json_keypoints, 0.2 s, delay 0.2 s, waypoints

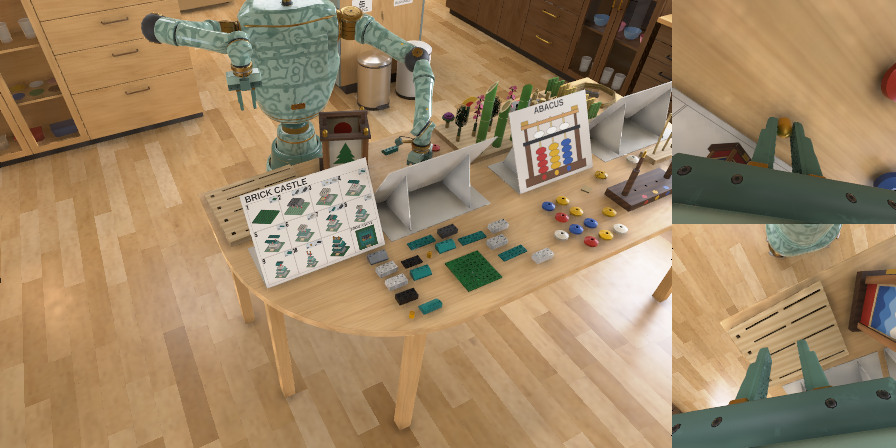R 406 -206 334, 1 0 -100, -1 100 0, 32. L 554 381 27, -1 0 -100, -66 75 1, 17. Base. Camera 1953 -243 1209, -71 15 -69, 23 97 -2
{"right": {"points": [405.2, -206.1, 454.0, 406.4, -231.9, 334.0, 405.9, -179.8, 334.1]}, "left": {"points": [555.0, 381.1, 147.2, 541.6, 395.1, 27.4, 566.0, 367.2, 27.1]}, "base": [0.0, 0.0, 0.000]}

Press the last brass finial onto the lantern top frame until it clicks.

{"right": {"points": [404.5, -206.2, 454.2, 406.0, -232.0, 334.2, 405.1, -179.9, 334.3]}, "left": {"points": [554.9, 381.2, 237.2, 547.2, 388.7, 117.3, 560.4, 373.7, 117.2]}}
